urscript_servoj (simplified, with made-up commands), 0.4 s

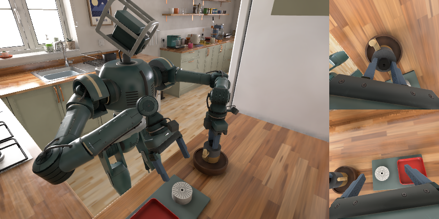R joints 69 47 -54 123 -121 98 57, 480 -181 171, 54 6 -84, 10 -99 0, 110. L joints 89 23 -82 90 -91 97 117, 480 65 119, 1 0 -100, 77 -64 1, 38. Torso joints 424. Base. Camera 738 -527 596, -59 66 -47, 74 67 0
right: servoj([1.2120, 0.8264, -0.9479, 2.1545, -2.1091, 1.7126, 0.9972])
right: rq_move(0)
left: servoj([1.5574, 0.3996, -1.4353, 1.5692, -1.5916, 1.6952, 2.0479])
left: rq_move(168)
set_torso([0.424])
set_base([0.000, 0.000, 0.0000])

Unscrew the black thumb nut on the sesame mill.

left: servoj([1.5584, 0.4006, -1.4366, 1.5717, -1.5913, 1.6928, 1.2088])
